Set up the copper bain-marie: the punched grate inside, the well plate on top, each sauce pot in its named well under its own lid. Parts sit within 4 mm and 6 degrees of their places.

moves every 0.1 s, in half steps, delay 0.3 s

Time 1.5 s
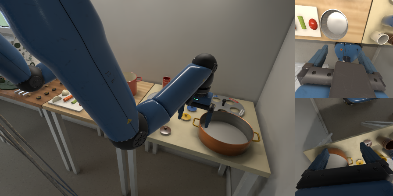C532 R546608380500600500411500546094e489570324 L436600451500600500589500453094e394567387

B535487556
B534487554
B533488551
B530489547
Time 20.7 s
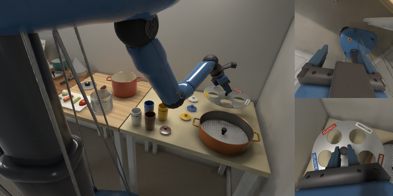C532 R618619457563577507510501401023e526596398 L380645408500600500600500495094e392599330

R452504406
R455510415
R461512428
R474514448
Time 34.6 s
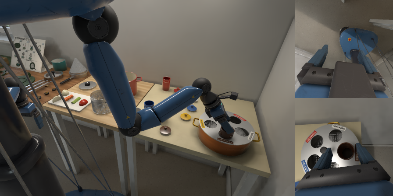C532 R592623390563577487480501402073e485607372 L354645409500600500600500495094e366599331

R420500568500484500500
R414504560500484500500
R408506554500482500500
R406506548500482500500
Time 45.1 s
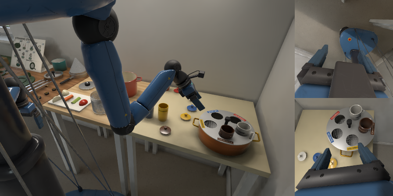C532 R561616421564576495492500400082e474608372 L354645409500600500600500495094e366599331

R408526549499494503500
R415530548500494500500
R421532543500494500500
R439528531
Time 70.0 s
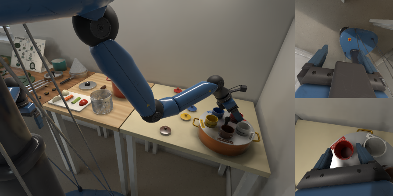C532 R614629415564577500499500400073e505599382 L354645409500600500600500495094e366599331

R393482501499510503500
R390500500500512500500
R390512500500514500500
R390520500498514501500
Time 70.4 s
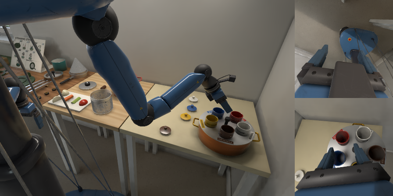C532 R596618415564577496493501400051e496603381 L354645409500600500600500495094e366599331

R392526499498512501500
R392530499501512502500
R394534500501512502500
R394540500498512501500
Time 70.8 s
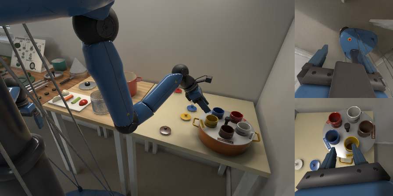C532 R569621415564576489483500401048e476608373 L354645409500600500600500495094e366599331

R397544501498512501500
R399548500501510502500
R407552498501510502500
R417554500500508500500
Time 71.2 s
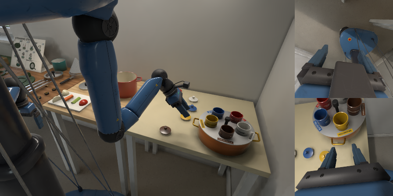C532 R546629415562577484474500403048e466609363 L354645409500600500600500495094e366599331

R442548501500506500500
R466538499
R485522501
R496508500
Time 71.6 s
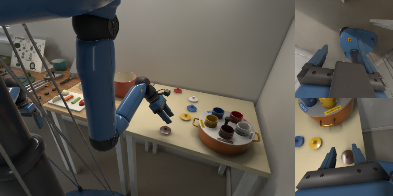C532 R530639415562576481469501405048e463608355 L354645409500600500600500495094e366599331

hold
hold
R499510498
R499520498498500501500
R499530498
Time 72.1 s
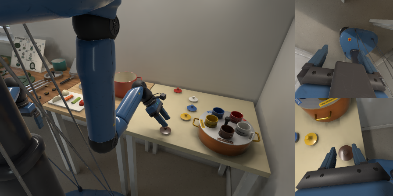C532 R527642415561577480468501405048e463608352 L354645409500600500600500495094e366599331

R500534500500500500460
R499530498
R498522501
R498512501
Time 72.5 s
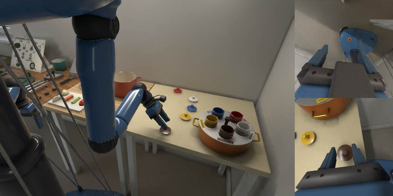C532 R527646415561577480468500405048e462608352 L354645409500600500600500495094e366599331

hold
hold
hold
hold
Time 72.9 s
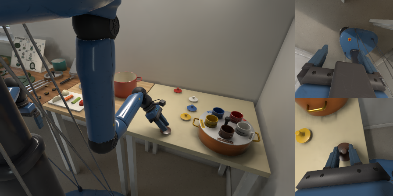C532 R526652415561577480468500405017e462608352 L354645409500600500600500495094e366599331

hold
R500486500
R502472499
R507452496
R517436494
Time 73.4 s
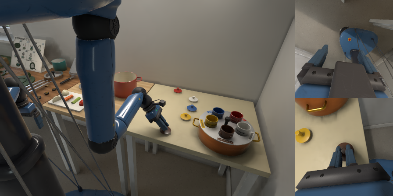C532 R526651415561577480468500405016e462608352 L354645409500600500600500495094e366599331

R536428486
R552426478
R565432473
R574440469
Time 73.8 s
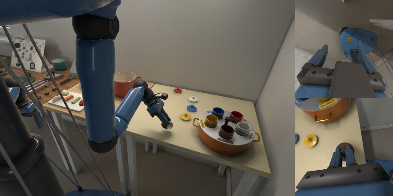C532 R531638413561577480469500405016e462608354 L354645409500600500600500495094e366599331

R581450465
R586458465
R587464464
R587468464
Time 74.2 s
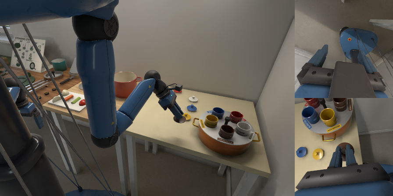C532 R544626407560577480469500405016e463608359 L354645409500600500600500495094e366599331

R591474463
R593480462
R591486463
R592492464
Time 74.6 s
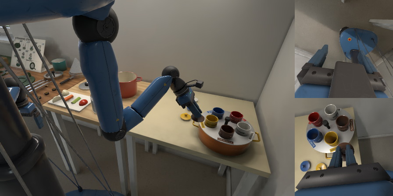C532 R563618400560577480468500405016e470609367 L354645409500600500600500495094e366599331

R582502467
R567510473
R545516484
R525520492
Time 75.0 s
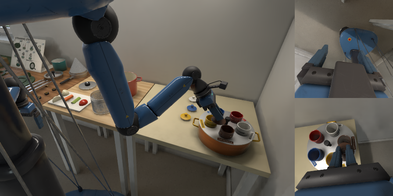C532 R584616391561577480468500405016e482607373 L354645409500600500600500495094e366599331

R510512497
R502504499
hold
hold
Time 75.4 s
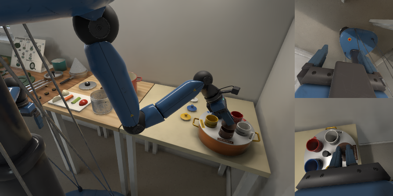C532 R592619388561577480468500405016e488606373 L354645409500600500600500495094e366599331

R499506503
R499512503
R499516503
R498516501
R500516500
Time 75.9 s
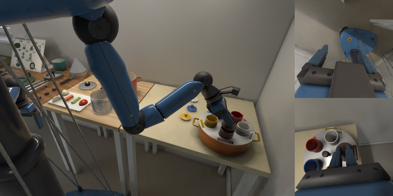C532 R592620388561577480468500405016e488606373 L354645409500600500600500495094e366599331

R500514500500500500519
R500508500
hold
hold
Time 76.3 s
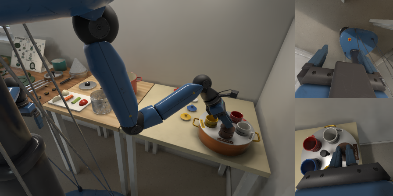C532 R592624388561577480468500405016e487606373 L354645409500600500600500495094e366599331

hold
hold
hold
hold
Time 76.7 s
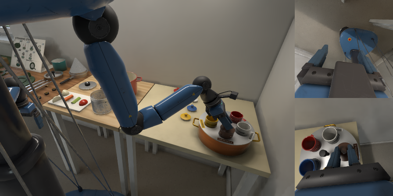C532 R592625388561577480468500405032e486606373 L354645409500600500600500495094e366599331

R497484504
R492470511
R480462535501500502500
R466466560502500504513
R455484579
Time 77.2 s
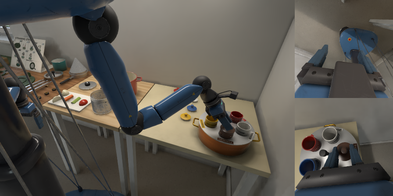C532 R592623389561577480468500405035e487606373 L354645409500600500600500495094e366599331

R451506588502500504500
R450522591503500505500
R449530589
R450538586502500504500
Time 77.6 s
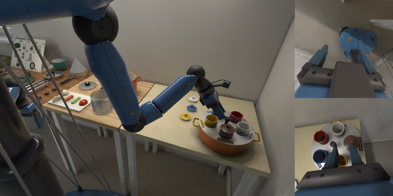C532 R585617400560578480468500405035e487606376 L354645409500600500600500495094e366599331

R452544585503500505500
R452548583503498505500
R453552580
R459554573502500504500
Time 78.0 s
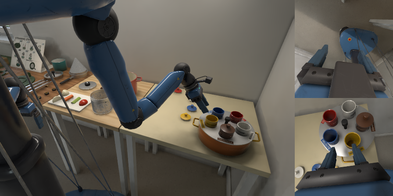C532 R572625422557580481468501405048e484606382 L354645409500600500600500495094e366599331

R465554563502500504500
R474548542
R487536522
R496518509
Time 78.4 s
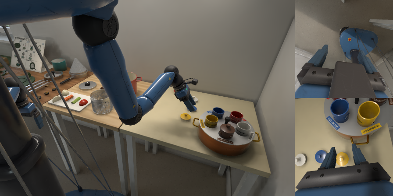C532 R562636439555581482468500405048e483605387 L354645409500600500600500495094e366599331

hold
hold
R499508498501500502500
R497518499
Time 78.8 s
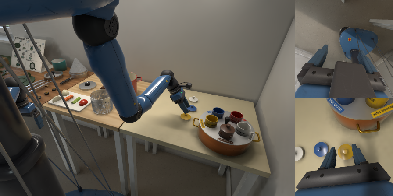C532 R560643444555582482468500405048e483604388 L354645409500600500600500495094e366599331

R499528498
R500534500500500500460
R500528500
R500520500
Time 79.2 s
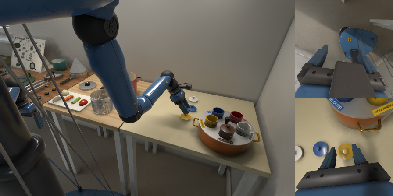C532 R559646444554582483468501405048e483605388 L354645409500600500600500495094e366599331

R500512500
hold
hold
hold
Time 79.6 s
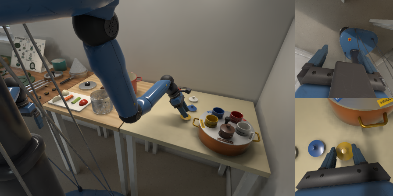C532 R559651444554582483468501405039e483605388 L354645409500600500600500495094e366599331

hold
hold
R500486500
R500472500
R502454495
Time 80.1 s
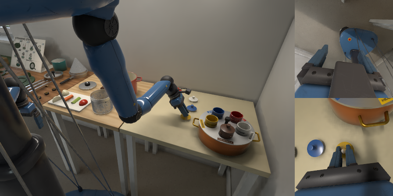C532 R559652444554582483468501405016e483605388 L354645409500600500600500495094e366599331

R506436490
R511422478
R518418466
R527422452498500501500
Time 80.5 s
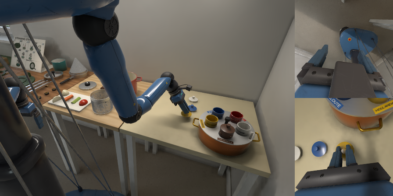C532 R560644443554582483469501405016e483605388 L354645409500600500600500495094e366599331

R533430442
R540440433
R543450426
R544462424
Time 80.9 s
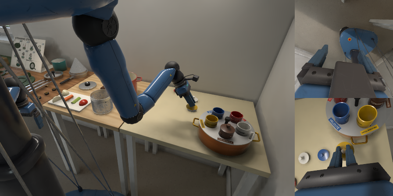C532 R566625433554583483469501405016e485605386 L354645409500600500600500495094e366599331

R545474421
R541490427
R534504440
R521514462
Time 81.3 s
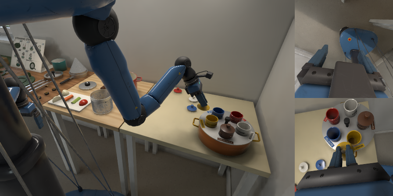C532 R574617419554583483469500405016e488605383 L354645409500600500600500495094e366599331

R509518482
R504512494
hold
R500500500
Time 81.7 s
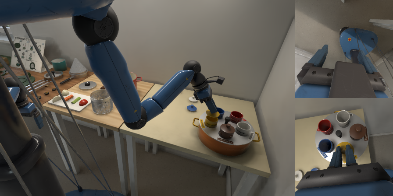C532 R581619407554583482469500405016e489605379 L354645409500600500600500495094e366599331

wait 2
R500504500
R500512500501500497500
R500516500
R500516500
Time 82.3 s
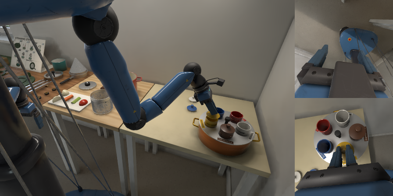C532 R581620407554582482469500405016e488605378 L354645409500600500600500495094e366599331

R500516500
R500516500500500500519
hold
hold
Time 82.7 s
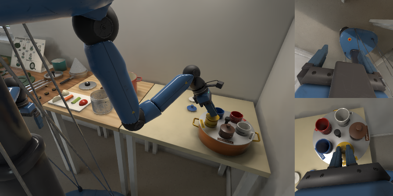C532 R581623407555582483469501405016e487606377 L354645409500600500600500495094e366599331

hold
R500500500
hold
hold
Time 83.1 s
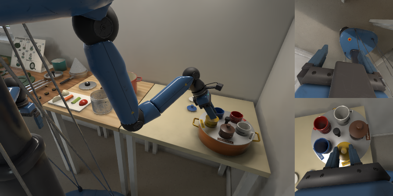C532 R581625407555582483469501405035e486606377 L354645409500600500600500495094e366599331

R500482500
R499466503
R497462515
R496468531498500501513
R493488562
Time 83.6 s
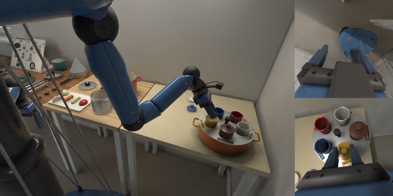C532 R581621407555582483469501405035e487606378 L354645409500600500600500495094e366599331

R491514588
R489530598
R488536600
R487540598
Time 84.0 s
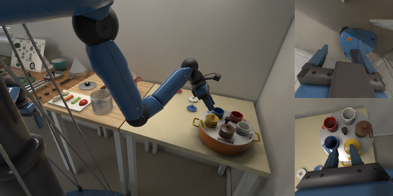C532 R580619420555582482469500405038e491604384 L354645409500600500600500495094e366599331

R488542596
R490546595
R490548595
R489550589
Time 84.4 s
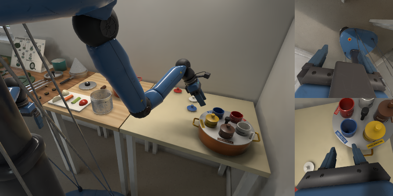C532 R577628441555582481468500405048e493600395 L354645409500600500600500495094e366599331

R491548579
R493540557
R495530534
R498516514
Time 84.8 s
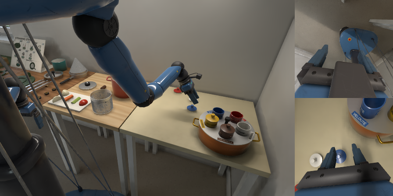C532 R574639461555582481468499405048e496594406 L354645409500600500600500495094e366599331

hold
hold
hold
hold
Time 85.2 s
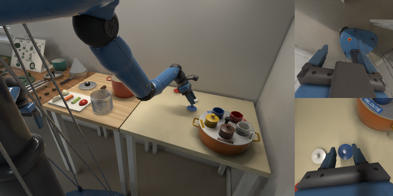C532 R574643466555582482468500405048e497591410 L354645409500600500600500495094e366599331

hold
R502500499
R502502499
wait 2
R500498500
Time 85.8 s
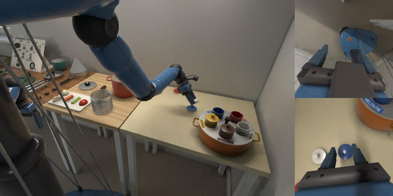C532 R574643465555582482469500405048e497591410 L354645409500600500600500495094e366599331

hold
R500504500
R497512499
R497522499
R497532499
R500532500500500500460
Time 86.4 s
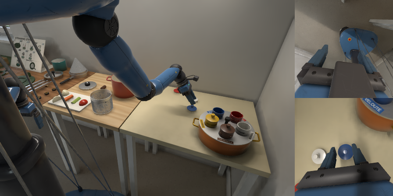C532 R574644465555582482469500405048e497591410 L354645409500600500600500495094e366599331

R500526500
R500516500
hold
hold
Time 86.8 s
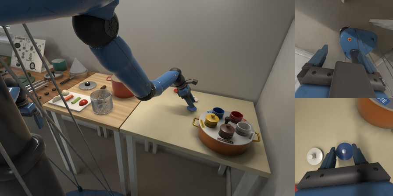C532 R574649465555582482468500405048e498591410 L354645409500600500600500495094e366599331

hold
hold
R500500500
hold
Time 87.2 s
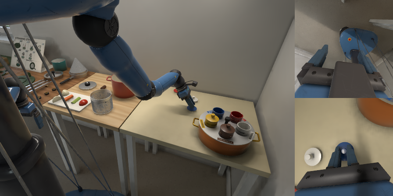C532 R574652465555582482469500405017e498591410 L354645409500600500600500495094e366599331

hold
R500488500
R501472497
R505454488
R511438477
R518426461
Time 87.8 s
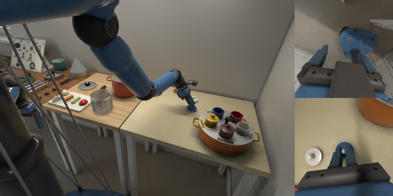C532 R574650465555582482469500405016e498591410 L354645409500600500600500495094e366599331

R526424446
R533430436
R536436430
R537440427
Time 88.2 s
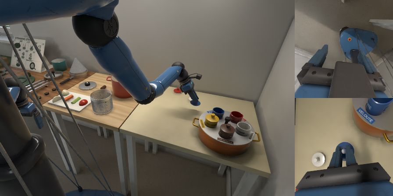C532 R578634457555582483469500405016e497594404 L354645409500600500600500495094e366599331

R538444425
R540454419
R541462418
R536482425
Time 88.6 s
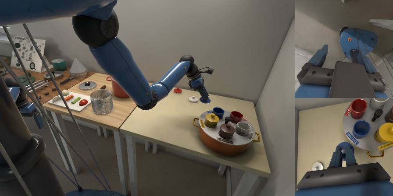C532 R586620442554582482469500405016e500596398 L354645409500600500600500495094e366599331

R531502437
R518518461
R508522485
R503514496
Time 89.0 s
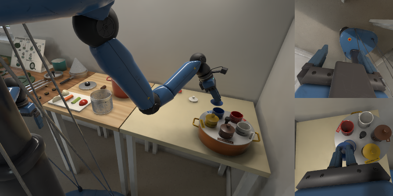C532 R593616427554582482469500405016e502597393 L354645409500600500600500495094e366599331

hold
R500500500
hold
hold
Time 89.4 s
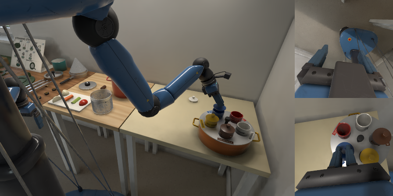C532 R595619423555582482469500405016e502598390 L354645409500600500600500495094e366599331

R500506500
R500512500
R499516498
R499516498
R500516500
R500514500500500500519
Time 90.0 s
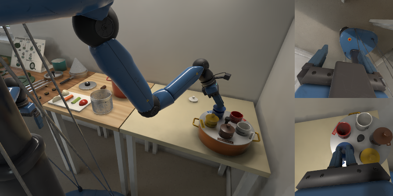C532 R595621423554582482468500405016e502598390 L354645409500600500600500495094e366599331

hold
R500502500
hold
hold
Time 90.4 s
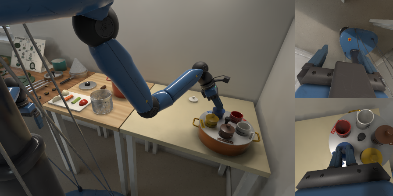C532 R595625423555582482469500405016e501599389 L354645409500600500600500495094e366599331

hold
hold
hold
hold
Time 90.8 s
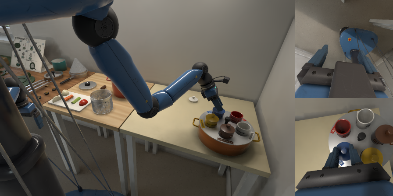C532 R595625423554582482469500405035e501599389 L354645409500600500600500495094e366599331

hold
R500498500
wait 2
R499482498
R498466501500498500500
R497462515501494502500
R494468537501490502513
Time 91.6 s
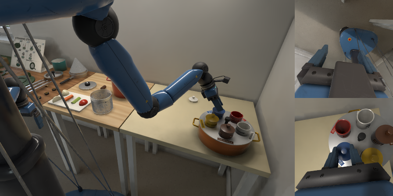C532 R595624423554582482469500405035e501599389 L354645409500600500600500495094e366599331

R491486565500480500500
R486508590500470500500
R483522599500466500500
R483528599500466500500
